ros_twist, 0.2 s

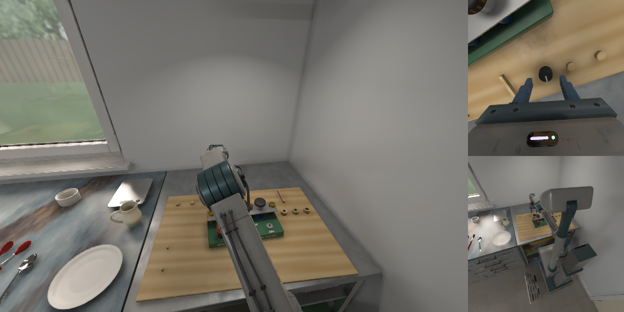R 677 116 970, 0 0 -100, 33 94 0, 56. Base. Camera 14 138 1539, 87 -13 -48, -14 -99 0

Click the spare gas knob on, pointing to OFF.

twist: {linear: {x: 0.000, y: 0.002, z: -0.039}, angular: {x: 0.00, y: 0.00, z: 0.00}}
gripper: {position: 0.056}
cmd_vel: {linear: {x: 0.000, y: 0.000}, angular: {z: 0.00}}
